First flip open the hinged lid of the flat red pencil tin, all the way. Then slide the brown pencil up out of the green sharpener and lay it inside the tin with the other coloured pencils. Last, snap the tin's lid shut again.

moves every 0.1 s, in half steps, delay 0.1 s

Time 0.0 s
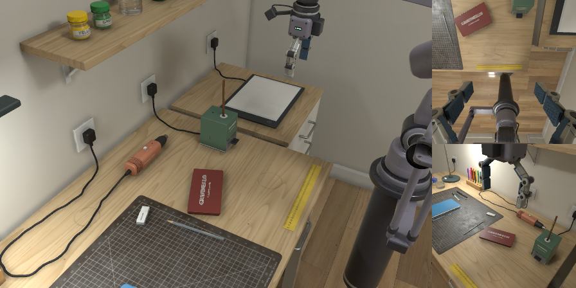C538 R557632495500600500548500588106

hold
R492512496500504500500
R478530492500512500500
R460554489498522501500
R443576484498532501500
R431592479498538501500
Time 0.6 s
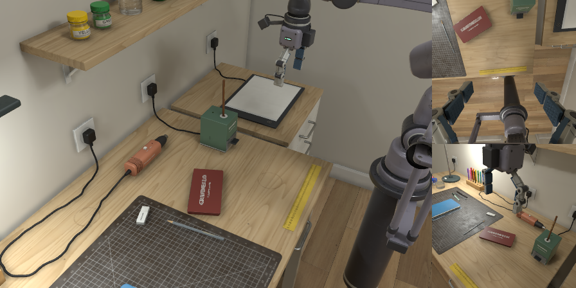C538 R549643492499600500560501580106

R425602478500542503500
R423604478500542503500
R423604478498542504500
R423604478498544504500
R424604477498544504500
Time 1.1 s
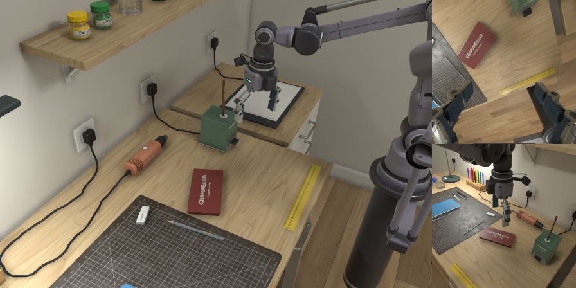C538 R528671486497600500587503550106

R424604477498542501500
R424606477498542501500
R423606478498544504500
R423604478498544504500
R431600479500540503500
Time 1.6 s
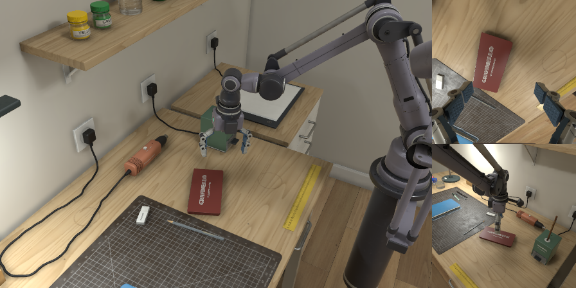C538 R507699480495600500599505511106

R441594481500534503500
R459580487498524501500
R481558495498512501500
R494534499
R500514500
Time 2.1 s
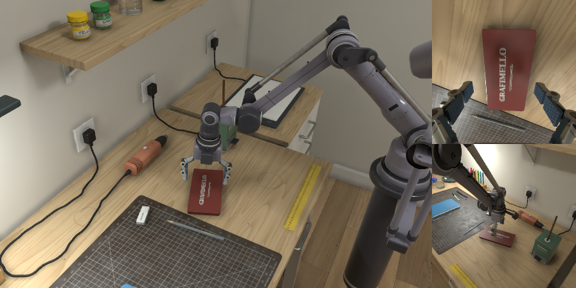C538 R498717477494600501600506493106

hold
hold
R500502500
R503516497
R506532495
R505536496
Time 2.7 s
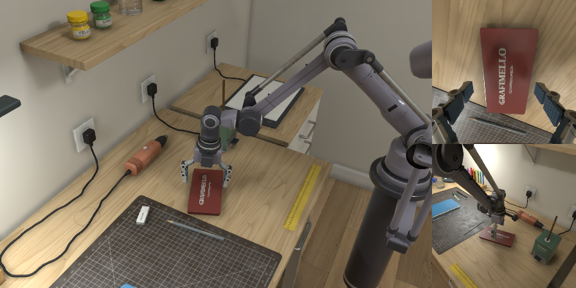C538 R499720477494600500600506493106

R502530499
R502518499
hold
R500500500
R500500500500500500474
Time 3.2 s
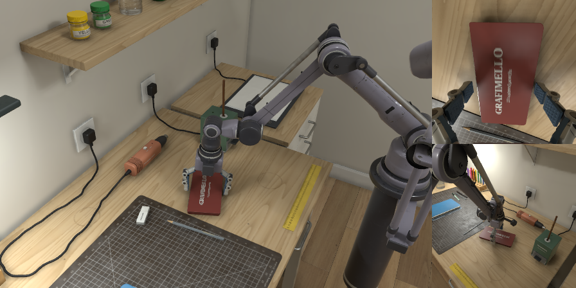C538 R499726477494600501600506493106

R500500500
hold
hold
hold
hold
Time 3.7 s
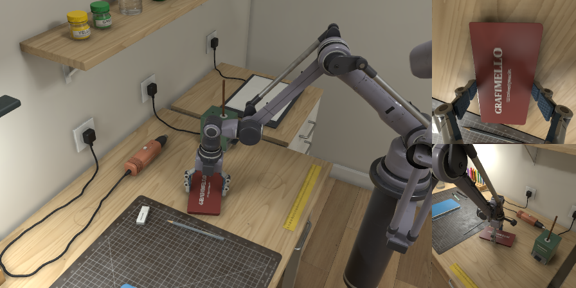C538 R499726477494600501600506493094

R500500500500516500500
R502500499500534500500
R502498499500546500500
R503498497500552500500
R503500497500554500500
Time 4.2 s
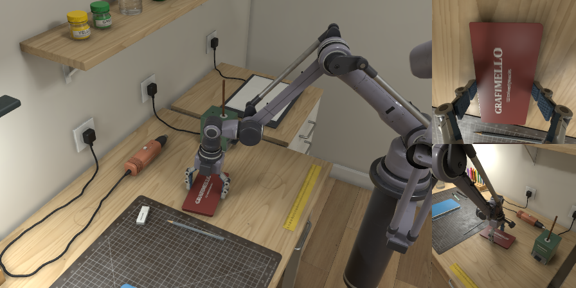C538 R500725476494600502590506458094

R503500497500554500500
R503500500500554500500
R504498502500554500500
R505498503500554500500
R503500500500554500500
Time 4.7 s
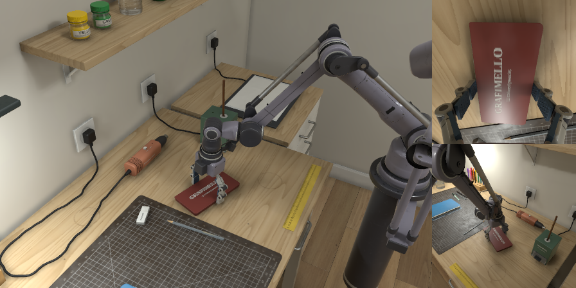C538 R501725477496600505558506419094

R502500496502554499500
R499500493502554499500
R498500491500546500500
R498500491500536500500
R497502490500520500500
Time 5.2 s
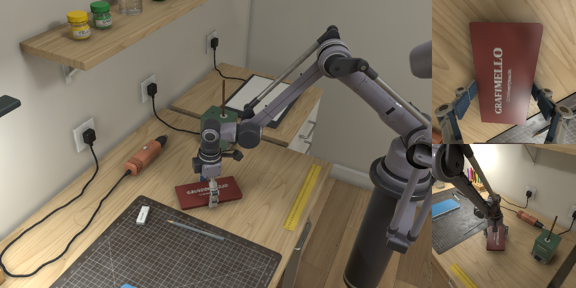C538 R501725475498600506523506403094

R494502489
R494504489499500498500
R494504489
R494504489496500498500
R494502489493498498500
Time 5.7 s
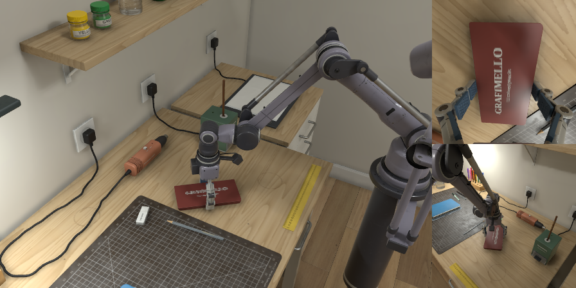C538 R499726473499600506519506402094

R495502491492498499500
R495502491490498498500
R497500490487498497500
R497498490486496499500
R495496491486496499500
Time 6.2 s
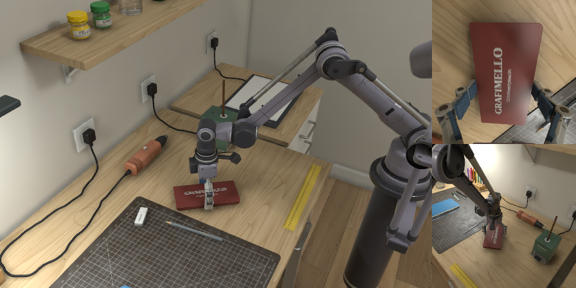C538 R499725471501600499519499402094

R497494500487498497500
R500496500
hold
hold
hold
